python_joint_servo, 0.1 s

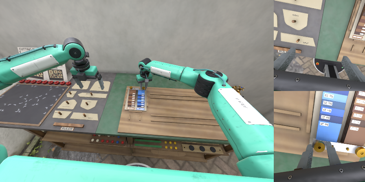R joints 83 7 -96 59 -93 80 -148, 711 -5 893, 0 0 -100, -34 94 0, 32. L joints 91 59 -81 116 95 -99 58, 509 286 1073, 0 0 -100, 0 -100 0, 110. Torso joints 658. Base. Camera 136 8 1449, 69 5 -72, 7 -100 0
right.servo_j([1.448, 0.130, -1.676, 1.029, -1.617, 1.397, -2.581])
right.gripper.move(0.032)
left.servo_j([1.592, 1.032, -1.413, 2.033, 1.658, -1.722, 1.009])
left.gripper.move(0.110)
torso.move(0.658)
base.move(0.000, 0.000, 0.000)

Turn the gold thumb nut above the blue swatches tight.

right.servo_j([1.448, 0.129, -1.676, 1.026, -1.615, 1.398, -2.671])
right.gripper.move(0.012)
